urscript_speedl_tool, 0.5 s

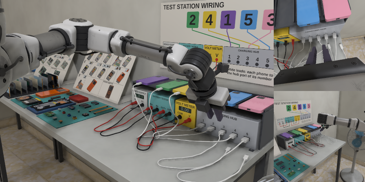R 237 292 747, 40 80 45, 74 0 -67, 20. Camera 407, 0 27 96, 100 1 0

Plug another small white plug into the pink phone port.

speedl(in_tool([-0.085, 0.073, 0.080, 0.00, 0.03, -0.02]), a=5)
rq_move(209)
